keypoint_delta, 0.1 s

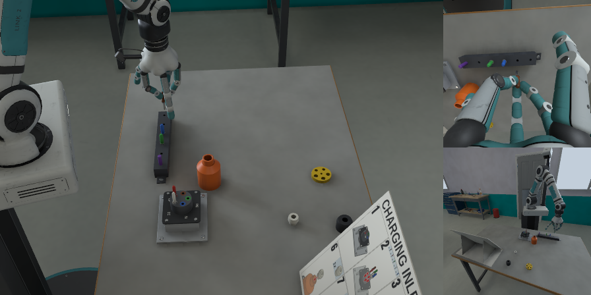R -184 890 1164, 0 100 1, 82 0 57, 4, tips 0 -10 146, 91 -29 144, 7 8 146, -6 8 146, -93 -30 144. Base. Camera 1035, -2 69 73, 100 3 0

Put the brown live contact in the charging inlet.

R512482445501500506497500495t500520486i499500500m489485488r511485488l503501501 B500500500
